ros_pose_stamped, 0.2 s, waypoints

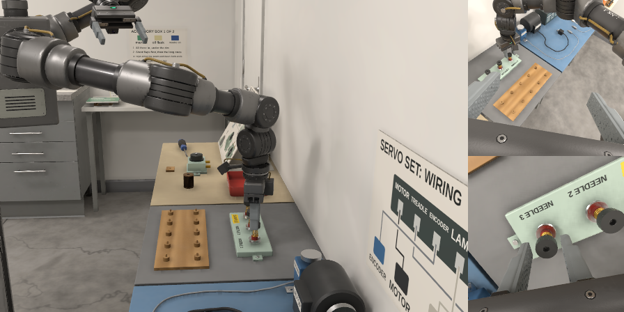R 572 -457 876, 0 0 -100, 46 89 0, 37. L 320 -107 1310, 16 -80 -58, -98 -20 0, 110. Camera 112 -1526 1389, 34 90 -28, 94 -35 1
right_pose: {position: {x: 0.5725, y: -0.4570, z: 0.8762}, orientation: {x: 0.238, y: 0.971, z: 0.000, w: 0.002}}
right_gripper: {position: 0.0366}
left_pose: {position: {x: 0.3203, y: -0.1069, z: 1.3104}, orientation: {x: 0.687, y: -0.563, z: 0.354, w: 0.292}}
left_gripper: {position: 0.1100}

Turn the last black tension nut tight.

right_pose: {position: {x: 0.5726, y: -0.4571, z: 0.8871}, orientation: {x: 0.234, y: 0.972, z: 0.000, w: 0.004}}
left_pose: {position: {x: 0.3204, y: -0.1069, z: 1.3104}, orientation: {x: 0.687, y: -0.563, z: 0.354, w: 0.292}}
